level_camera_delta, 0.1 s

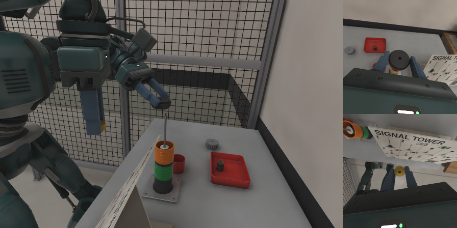R -121 133 289, 0 100 0, 19 1 -98, 27. L -24 151 506, 75 58 -32, -39 0 -92, 55. Base. Camera 1217, 2 36 93, 100 -5 0

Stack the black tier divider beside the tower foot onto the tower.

R500500500500500500473 L515507488500500500490 B500500500
